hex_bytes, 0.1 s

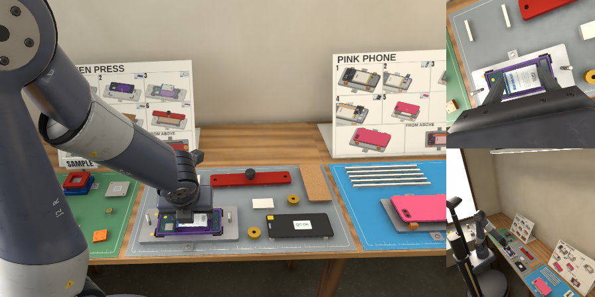R -98 556 494, 0 91 41, 100 0 -1, 71. Base. Camera 596, -3 60 80, 100 4 0

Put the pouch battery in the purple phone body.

800800800800800800683800800800
